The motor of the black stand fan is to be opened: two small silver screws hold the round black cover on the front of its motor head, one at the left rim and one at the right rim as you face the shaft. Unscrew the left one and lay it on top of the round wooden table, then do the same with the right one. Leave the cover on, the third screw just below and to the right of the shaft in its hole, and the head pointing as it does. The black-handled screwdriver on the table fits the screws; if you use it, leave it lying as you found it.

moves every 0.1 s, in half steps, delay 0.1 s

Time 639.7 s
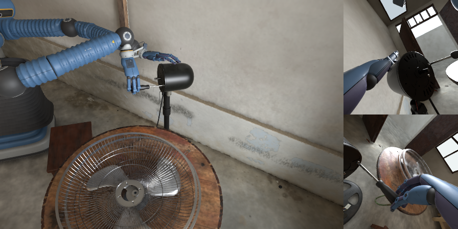C546 R466693472493600501535503406021t514526644i524562643m506562643r489546635e355651429 L499701513551565444428568514015t562380584i530353625m487347629r480358626e351690610

hold
hold
R494496500
R490498498502498499500
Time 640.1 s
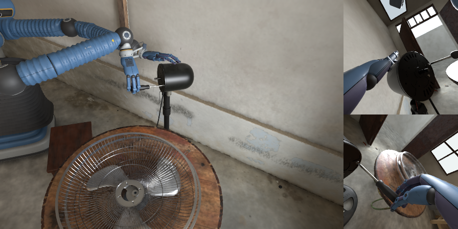C546 R466693472495600496535498406021t514526644i524562643m506562643r489546635e355650430 L499701513551565444428568514015t562380584i530353625m487347629r480358626e351690610

R491496495512500504500
R496498491530500509500
R502500484558502519500e503540477
R504506483582506527500e508556473
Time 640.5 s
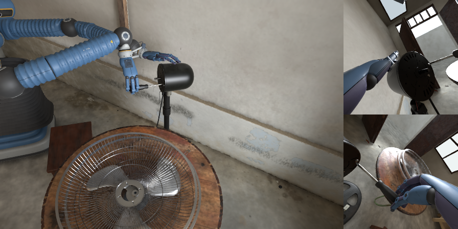C546 R464693471492600506535508407021t514526644i524562643m506562643r489546635e354652426 L499701513551565444428568514015t562380584i530353625m487347629r480358626e351690610

R506508482597508531500e513570473
R505512481604506533500e517586473
R503518481607506534500e519594477
R502520484605506535500e519600483 L484524493
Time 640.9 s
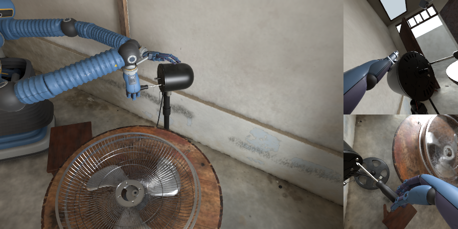C546 R465694471475571565523570433021t514527644i524562643m506562643r489546635e355665419 L500701513551565444428568514015t562380584i530353625m487347629r480358626e351690610

R501518491592506529500e517594489
R500514496575506523500e511580491
R497508499550504516500 L482524494
R498506501530502509500
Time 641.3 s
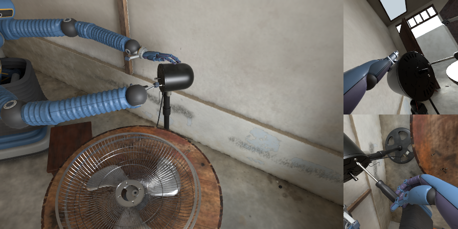C546 R465694470470510595503599490021t514527644i524562643m506562643r489546635e357683415 L500701513551565444428568514015t562380584i530353625m487347629r480358626e351690610

hold
R498500501
L482524492
hold
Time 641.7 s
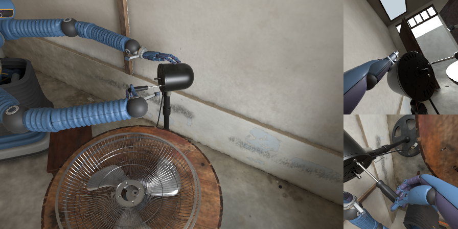C546 R465694470470496595499600504021t514527644i524562643m506562643r489546635e357687414 L500701513551565444428568514015t562380584i530353625m487347629r480358626e351690610

hold
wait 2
R503498501
R506498504
R507500506
